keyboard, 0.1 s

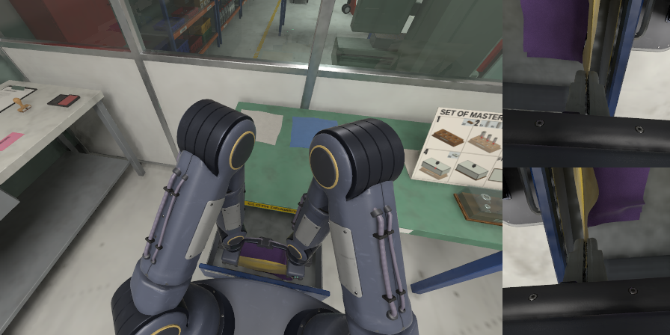R 132 746 197, 0 100 0, 19 0 98, 2. L -54 747 234, 0 100 0, -20 0 -98, 2. Base. Head 10 50. Camera 1586, 0 77 64, 100 0 0

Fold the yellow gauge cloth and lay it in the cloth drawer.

R> x2 L> x2
